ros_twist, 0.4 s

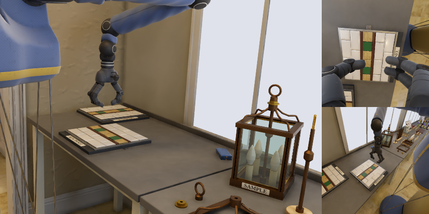R 479 -123 188, 0 -1 -100, -95 32 0, 47, tips 0 -36 159, 15 34 160, -15 34 160. Base. Camera -726 -1179 553, 83 52 -22, 54 -84 6

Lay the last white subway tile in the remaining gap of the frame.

finished: true
